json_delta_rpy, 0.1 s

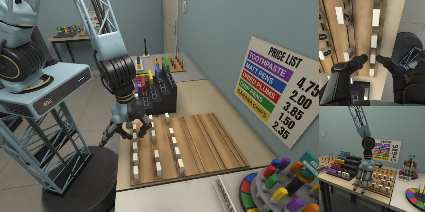R 525 -33 62, 5 2 -100, -91 -42 -5, 22, tips 0 -24 176, 30 125 157, 0 22 178, -30 119 162. Base. Camera 748 -404 525, -23 76 -61, 96 27 -3

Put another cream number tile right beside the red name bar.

{}
